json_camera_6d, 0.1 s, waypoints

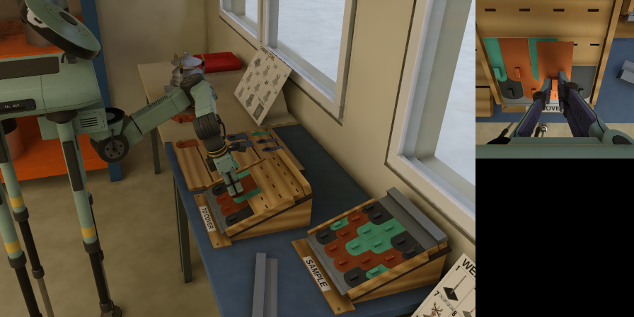R -11 93 1484, 32 76 56, 29 48 -83, 11. Base. Camera 942, 0 -86 -50
{"arm": {"position": [-0.011, 0.093, 1.484], "rotation": [0.903, -0.425, 0.064, 0.287, 0.484, -0.826], "gripper": 0.011}, "base": [0.000, 0.000, 0.000]}

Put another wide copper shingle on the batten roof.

{"arm": {"position": [0.005, 0.111, 1.467], "rotation": [0.902, -0.429, 0.058, 0.282, 0.483, -0.829], "gripper": 0.000}, "base": [0.000, 0.000, 0.000]}
